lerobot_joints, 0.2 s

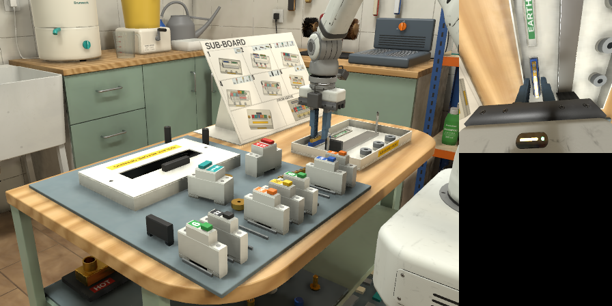R joints 33 42 100 -1 38 59, 524 -302 38, 0 -1 -100, -100 3 0, 22. Torso joints 507. Base. Camera -10 674 373, 62 -71 -34, -76 -65 -1
{"j1.pos": 32.9, "j2.pos": 41.9, "j3.pos": 100.0, "j4.pos": -0.6, "j5.pos": 38.0, "j6.pos": 59.3, "grip.pos": 20, "t1.pos": 506.5, "forward.pos": 0.0, "left.pos": 0.0, "turn_left.pos": 0.0}

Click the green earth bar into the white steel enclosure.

{"j1.pos": 32.9, "j2.pos": 40.8, "j3.pos": 100.0, "j4.pos": -0.6, "j5.pos": 39.1, "j6.pos": 59.3, "grip.pos": 20, "t1.pos": 506.5, "forward.pos": 0.0, "left.pos": -0.1, "turn_left.pos": 0.0}
